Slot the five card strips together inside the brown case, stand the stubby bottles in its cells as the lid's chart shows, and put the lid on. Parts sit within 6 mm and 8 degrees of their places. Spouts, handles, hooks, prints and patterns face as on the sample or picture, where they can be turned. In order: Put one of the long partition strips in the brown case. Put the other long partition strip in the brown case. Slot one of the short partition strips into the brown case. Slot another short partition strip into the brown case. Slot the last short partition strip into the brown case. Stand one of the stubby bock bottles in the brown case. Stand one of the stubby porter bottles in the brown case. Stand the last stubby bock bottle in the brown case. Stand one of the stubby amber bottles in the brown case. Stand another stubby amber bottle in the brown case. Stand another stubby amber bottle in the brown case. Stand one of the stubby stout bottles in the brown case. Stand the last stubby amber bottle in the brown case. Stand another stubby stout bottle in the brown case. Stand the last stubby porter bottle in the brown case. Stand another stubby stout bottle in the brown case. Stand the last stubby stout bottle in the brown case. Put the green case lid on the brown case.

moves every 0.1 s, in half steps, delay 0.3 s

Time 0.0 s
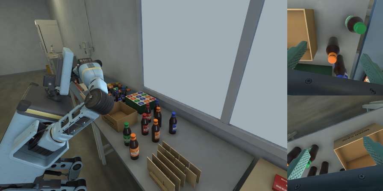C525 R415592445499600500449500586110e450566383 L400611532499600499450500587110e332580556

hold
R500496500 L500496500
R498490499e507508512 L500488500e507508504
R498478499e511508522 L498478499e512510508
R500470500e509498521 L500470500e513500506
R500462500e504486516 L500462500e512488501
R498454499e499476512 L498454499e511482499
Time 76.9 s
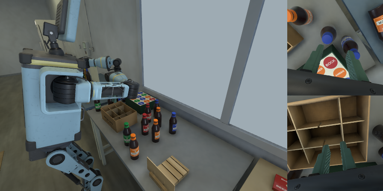C525 R435626499500600501428499569022e480574435 L431615571490599502522500598047e360558567

R551502402498474499500e543488396
R553500403499474502500e536488392
R553502403498474501500e528490388
R553500404498472499500e518486387
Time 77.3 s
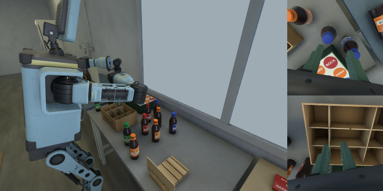C525 R447623479500600500417500556022e491572415 L431615571490599502522500598047e360558567

R552500406498472499500e509482382
R553502404498472499500
R553500404498472499500
R553500404498470499500
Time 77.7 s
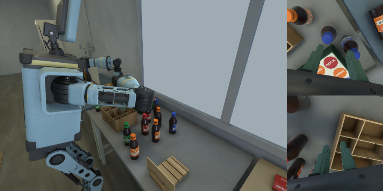C525 R458623458500600500407500538022e497570391 L431615571490599502522500598047e360558567

R553500404500470500500
R551502404500470500500
R553502403498470499500
R553500403498470499500
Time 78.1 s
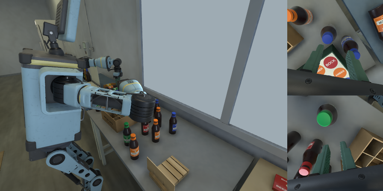C525 R470623437500600500401500517022e495565364 L431615571490599502522500598047e360558567

R553500404498472499500
R553500404498472499500
R553500404498472499500
R553500404498472499500
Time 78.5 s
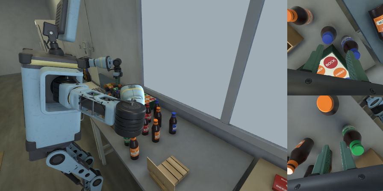C525 R481624416500600500400500495022e485560339 L431615571490599502522500598047e360558567

R553500404500472500500
R553500403500472500500
R553500403498474499500e450488464
R553502404498476499500
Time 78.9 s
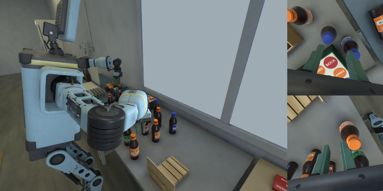C525 R493624396500600500403500475022e471555323 L431615571490599502522500598047e360558567

R552514408500476500500
R547528411498476499500
R537550431498478499500
R525568455500482500500
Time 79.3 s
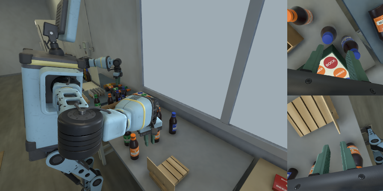C525 R505624375500600500410500457022e460551315 L431615570490599502522500598047e360558567

R512562478500486500500
R505542491498492499500
R501522498
R499508502
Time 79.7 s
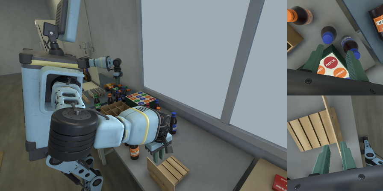C525 R513634360500600500418500443022e458550314 L431615570490599502522500598047e360558567

hold
hold
R500512500
R501526498
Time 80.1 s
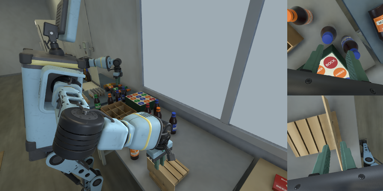C525 R513640359500600500420500440022e460551315 L431615571490599502522500598047e360558567

R501546498
R502556499
R500550500500498500500
R500534500
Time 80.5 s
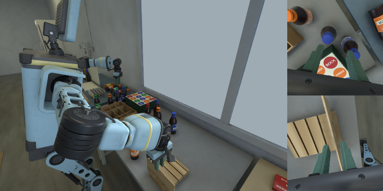C525 R513643359500600500420500440022e461551315 L431615571490599502522500598047e360558567

R500516500
hold
R500500500
R500500500500500500495
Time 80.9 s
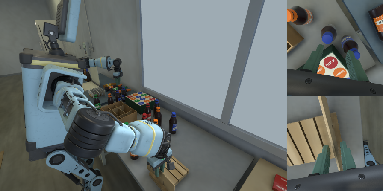C525 R514653359500600499420499440022e465554318 L431615571490599502522500598047e360558567

hold
R500500500500500500495
hold
R500500500502500501497
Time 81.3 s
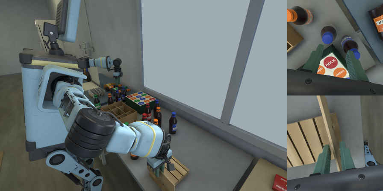C525 R514653359500600499420500440017e465554318 L431615571490599502522500598047e360558567

hold
R500500500500500500497
hold
hold
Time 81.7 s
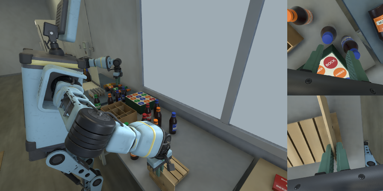C525 R514653359500600500420500440008e465554318 L431615571490599502522500598047e360558567

hold
R500488500500500500497
R500472500
R500446500
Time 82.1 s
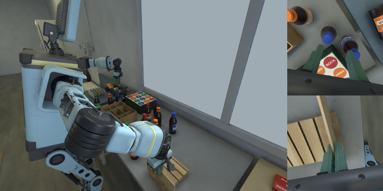C525 R514653359500600500420500440003e465554318 L431615571490599502522500598047e360558567

R499422502500502500505e470490480
R495408511500508500500
R487404524500516500500
R476412543500520500500
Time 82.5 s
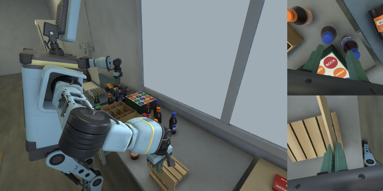C525 R514645359500600500420500440002e463552316 L431615571490599502522500598047e360558567

R469422562500520500500
R461436574500520500500
R457450584500522500500
R453462589499522502500
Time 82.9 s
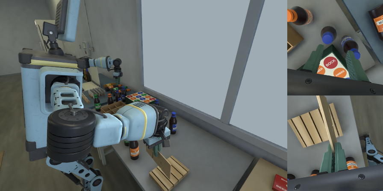C525 R510625366501600500414501449003e457550313 L431615571490599502522500598047e360558567

R452470593501522502500
R452476595502524501500
R452480595502526501500
R452484595502526501500
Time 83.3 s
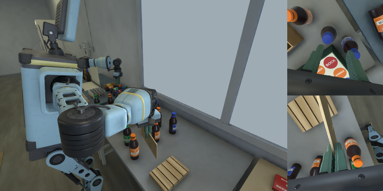C525 R500615384500600499407500464003e462551316 L431615571490599502522500598047e360558567

R450488594502526501500
R449492596500526500500e570514579
R451494597500526500500e569510591
R451496597502526501500e562512600
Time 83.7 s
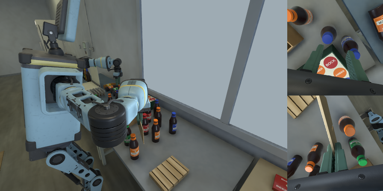C525 R489610404500600500402500482003e474554326 L431615571490599502522500598047e360558567

R449498596502528501500e556514606
R449500596502528501500e550514615
R449500596502528501500e538510618
R449500596502526501500
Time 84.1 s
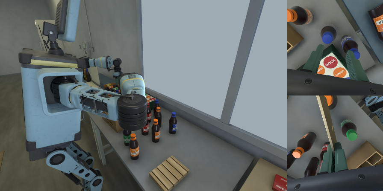C525 R478609425500600500400500501003e489557345 L431615571490599502522500598047e360558567

R450500594502526501500
R448502594500526500500
R449498596500524500500
R449498596502524501500e491500616
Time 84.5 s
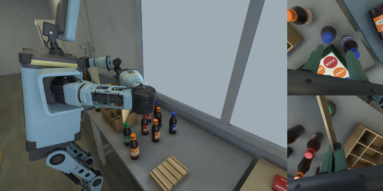C525 R467609445500600500402500521003e498559371 L431615571490599502522500598047e360558567

R450500594502524501500e482498611
R450500594502522501500e475500607
R450500594502522501500e468502603
R450514592502522501500e462508595
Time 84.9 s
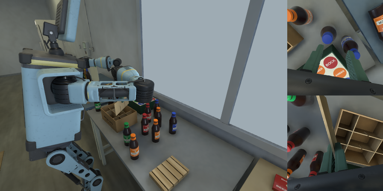C525 R456609466500600499408500539003e498561398 L431615571490599502522500598047e360558567

R454532585502520501500
R467554561502516501500
R482568537502514501500
R493558517500510500500
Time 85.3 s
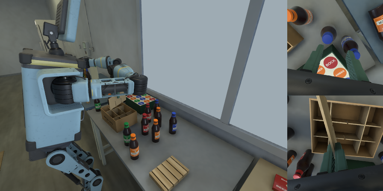C525 R445611486500600500415500553003e491562421 L431615571490599502522500598047e360558567

R498538506500506500500
R500518500
hold
hold
